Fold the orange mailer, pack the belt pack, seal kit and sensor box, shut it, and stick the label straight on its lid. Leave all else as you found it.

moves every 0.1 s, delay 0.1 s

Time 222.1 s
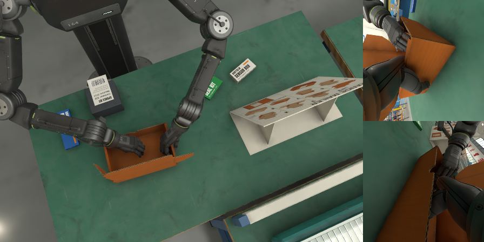C572 R453776309506596474599497510039t513514604i518566606m503565605r490566602l477567592e358720335 L490774310518585450595498532011t512470603i517447605m504447605r490448602l476449592e529709401

Rt513504500 Lt503474488i500517494m500509497r501505498l501502500
Ri500496500 Ll501503499
hold
Rt512504501 Lt503473487i499518493m500510496l501503499
L503499500
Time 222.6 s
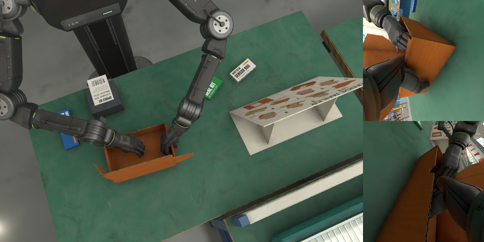C572 R453776309505596473599498510039t513514604i518566605m503565605r490566602l477567592e358720335 L490774310518585451595499532008t512470603i518449605m503449605r490449601l477450592e529709401

Rt512503500
hold
hold
Rt511503500i500496501
L503500501499501501500
Rt511503500 L502501501499501499500
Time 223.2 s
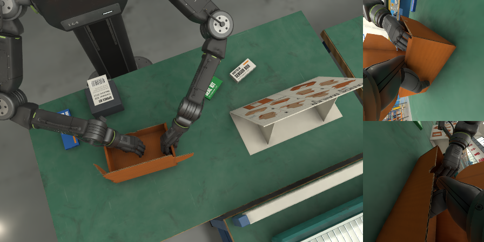C572 R453776309505596473600498510040t513514605i518566605m503565605r490566602l477567592e359720335 L491774310519585451594498533005t512469603i520452605m503451604r490450601l477451592e529709401

Rt511503500 L502502500500501498500
L501504500500501497500t502473486m501508497r500502500
L501505500501501497500
L501506500501501496500
Rt511503500i501497500 L501507500501501496500
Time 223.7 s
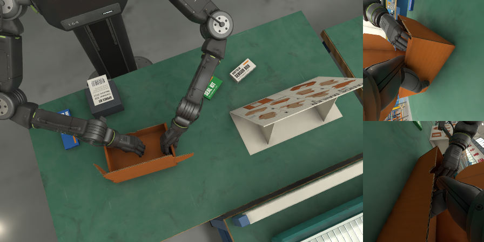C572 R453776310505596473599497510040t512513605i517565606m503565605r490566602l477567592e358720336 L491774310522585452594494533004t512468603i520452605m503451604r490451601l477452592e529709400

Ri501498500 L500508500501501495500
L500508500501501496500i497516493r500503499l501501500
hold
hold
Rt510503500
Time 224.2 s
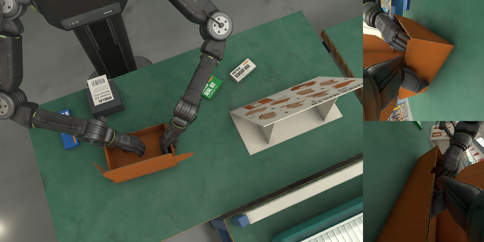C572 R453776310505596473600497510040t512513604i517565605m503565605r490566602l477567592e358720336 L491774310525584452594490532004t511469603i522452605m503452604r490452601l478453592e529708399

Ri501498500
Lt503472485i495516492r500501500l499501500
hold
L501502500t501485495i497509497m500503499
L501493499t501500500i503501500m500501500r500501500l501500500
Ri502498501 L502481500501498501500t501501500i504499500m500499500r500499500l501498500
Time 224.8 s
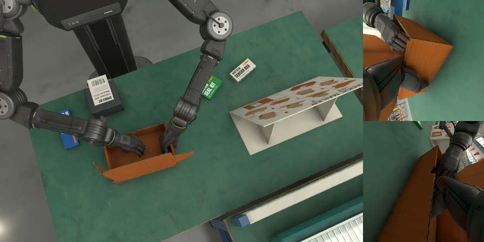C572 R453776310505596473600498509040t512513604i517565605m503565605r490566602l477567592e358720336 L491774310526584453594489532004t510469603i518452605m503452604r490452601l477453592e529708399

L502469501503495503500t501502500i503499500m500498500r500498500l501497500e511484504
L502457504505490505500t500499499i501501499m500501499r500500499l500499500e514479505
Ri501499501 L502450507508485508500t500500499i500501499m500501499r500500499l500499500e514477505
L505450508510482510500t500506500i500495499m500495499r500495500l500494500e514477507
L509453509512480511500t500513501i498488500m501491499r500492500l500487500
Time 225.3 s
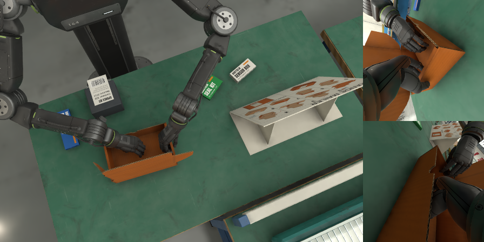C572 R453776309505596473600497509040t512513604i518565605m503565605r490566602l477567592e358720336 L491765311525587457593491537009t512470603i523449605m503449605r490449601l478451592e532703400

L515462508513480513500t501507501i497493500m501494499l500491500
L520474506513480514500t501509501i497492501m500492501r500490501l500491500
L524482504512481515500t501504500i497497500
Ri502500501 L527487504512481515500t500509500i498493500m500492501r500491500l500492500
L528489504512482515500t500504500i499497500m500496500r500496500l499496500
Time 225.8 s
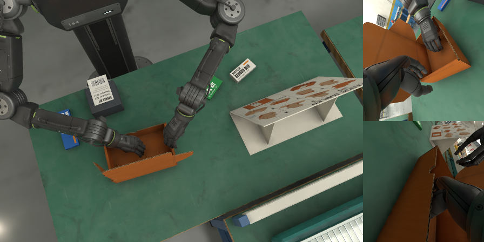C572 R453776309505596473600497509040t512513604i518565605m503565605r490566602l477567592e358720336 L496749315518596479579498561033t512483604i519437605m503438605r490437602l478437592e537697404

L529490504512482516500t500506500i499495500m500496500r500495500l499494500
Rt509503501 L529491504512482516500m500497500
L530491504512481516500t500504500i500497500r500498500
Ri501501501 L530491504512481515500i500498500m500498500r500499500l500498500
L529491503512482515500
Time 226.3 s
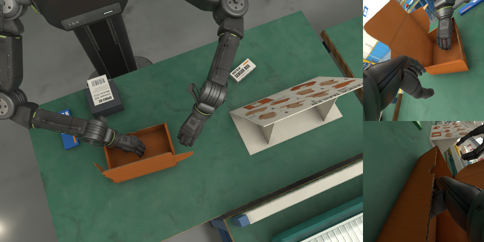C572 R453775309505596473600497509040t512513605i518565605m503565605r490566602l477567592e358720336 L507744318500600497562502578046t512490604i518431605m503431605r490430602l476429592e539695408

L525493500511482515500t500501500i500499500m500499500r500499500
Ri502501500 L521495495509482514500m500499500
L516498488507482514500
Ri502502500 L512501481506481514500
L510503476505479514500
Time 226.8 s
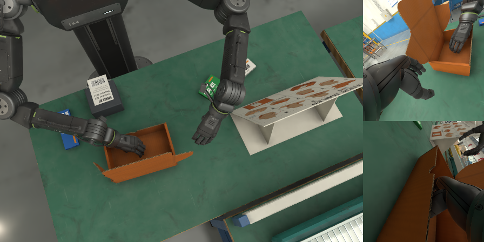C572 R453776309505596473600498509040t512513605i518565605m503565605r490566602l477567592e358720336 L515741319480598508541501591049t512491604i518430605m503430605r490429602l476428592e539694409

L508504472504478514500
Rt509502500 L507505471503478514500e492504485
L507505471503478514500
L502504473503480513500
Rt508502500i502501501 L492504475502484510500
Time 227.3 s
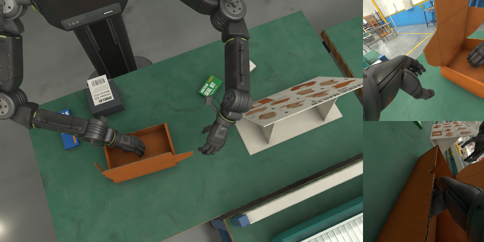C572 R453776309504596473600498509040t512513605i518566605m503565605r490566602l477567592e359720336 L518742309459591504513501599049t512491604i518430605m503430605r490429602l476428592e536696403

L481504481501489507500
L472504490
L470503503
Ri501502502 L472502519
L473502529
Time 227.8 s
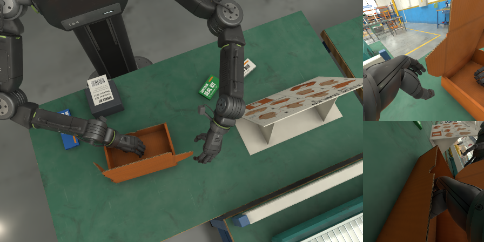C572 R453776309505596473600498509040t512513604i518565605m503565605r490566602l477567592e358720336 L511743303450587499498500600049t512491604i518430605m503430605r490429602l476428592e534698400

L470501532e515493527
L464501527
Ri502503501 L458501518
L455501508
Ri502504501 L456501498i502503500
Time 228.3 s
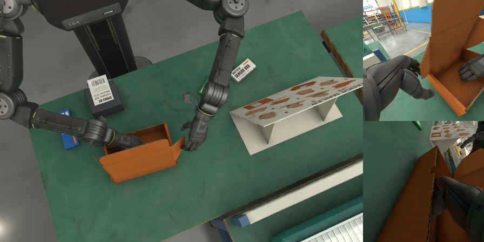C572 R454776310506596473599497510040t512512604i517564606m503565605r490566602l477567592e358720336 L500743314451587498497501600050t512491604i516428605m503430605r490429602l476428592e539696409

L464501492
Rt508504501i502505501 L476501492i502503500
hold
hold
Ri502504500
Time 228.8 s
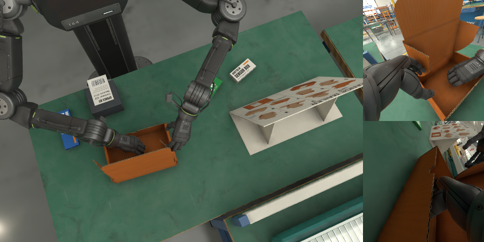C572 R453775309506596473600497509039t512514605i517565606m503565605r490566602l477567592e358720336 L487743313450587499498500600048t512492604i518432605m503430605r490429602l476428592e537697405

Rt508502500 Li501498501
hold
L498498501499499498500m500501500r500501500
L495491507496499495500
L491482512492498491500t500497500i500501499r500502500l500502500
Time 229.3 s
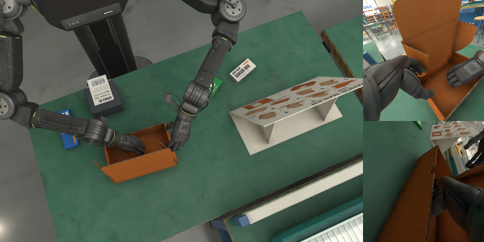C572 R453776309505596473600498509040t512514604i518566605m503565605r490566602l477567592e358720336 L487743313450587498498501600049t512492604i518431606m503430605r490429602l476428592e537697405

L487473515489497487500t501492500i500504499m500501500
L485463510487496485500t501488499i500506499m500503499r500502500l500502500
Rt508501501 L483453497486495484500t500501500i500499500m500502500
L483446485487495483500t500504500i500498500m500502500r500502500l500501500
L482442476487494483500e490481468
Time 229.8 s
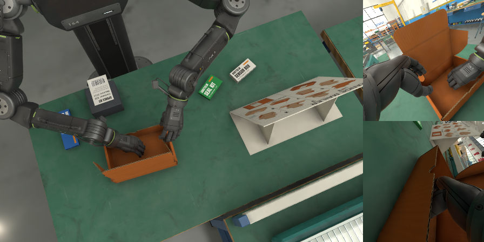C572 R453776309505596473600498509040t512514604i518566605m503565605r490566602l477567592e358720336 L483732318466593484495515599037t513483604i518436605m503433605r490432602l477430592e540694409

L482441472488494483500t500501500i500501500m500501500r500501500l500502500e487479463
L483440470488494483500i500501500r500501500e483477460
L486445465487494485500t500498500r500502500e481478461
L489453456487495488500t500493500i500503500m500501500
Rt507500500 L494465450487497492500t500498500i500501500l500501500
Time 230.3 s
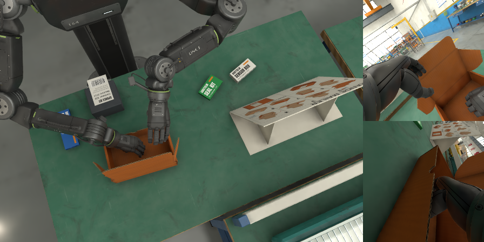C572 R453776309504596473600498509040t512514605i518566605m503565605r490566602l477567592e358720336 L477709307489594467493532594041t513488604i518434605m503434605r490434602l477432592e535687395

L498475448488498495500t500495500i500503500m500502500
L500485457491499498500t500502500i500499500m500501500
L501492472494500499500i500499500
Rt507500501i502503502
hold
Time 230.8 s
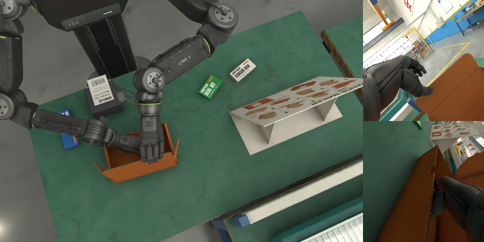C572 R453776309505596473600497509040t512514604i518566605m503565605r490566602l477567592e358720336 L475698290497589454493546589037t513485604i518436605m503435605r490435602l477433592e527684385

hold
hold
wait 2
Ri503505500
L502502497
Rt507500501
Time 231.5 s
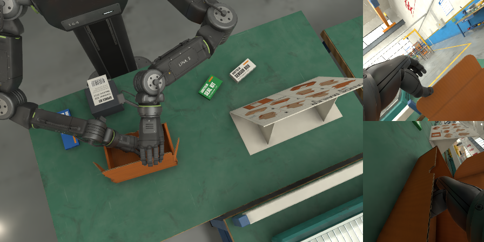C572 R453775309506596473600496509040t512513604i518565606m503565605r490566602l477567592e358720336 L476698289497588453493547588038t513486604i518435605m503435605r490435602l477433592e527684384

Rt507499501
hold
hold
L502512499498500500500t500499500r500502500l500502500
L502523499496500500500t500494500i500503500m500501500r500505500l500504500
L503529499494500500500t500496500i500504500m500504500r500504500
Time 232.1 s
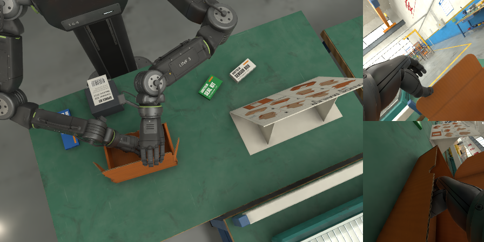C572 R453776309505596473600497509040t512514605i518566605m503565605r490566602l477567592e358720336 L476699289497588452493548587037t513485604i518435605m503435605r490436602l477434592e527684385

Rt507498501 L502528499494500500500t500497500i500502500m500501500r500504500l500504500
L502521500495500500500i500501500m500501500l500501500
Ri502504501 L501514500496500500500t500494500i500506500m500506500r500505500l500506500
Rt506498500 L501509499497500500500t500490500i500511500m500511500r500505500l500504500
L500506499497500500500t500496500i500504500m500505500r500505500l500505500
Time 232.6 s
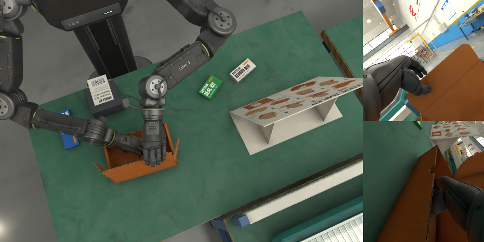C572 R453776309505596473600498509040t512514605i518566605m503565605r490566602l477567592e358720336 L476708289497584446493554584025t513479604i518442605m503441605r490442602l477441592e528692387

Rt506498500 L500505499497500500500t500497500i500505500m500505500r500505500l500506500
L500504500497500499500t500497500i500504500m500505500r500505500l500506500
L500504501497500499500r500505500l500506500e502503504
L500503503496500500500t500496500i500505500m500505500r500505500l500506500e502504505
L499504504494500500500t500496500i500505500m500505500r500505500l500506500e502507506
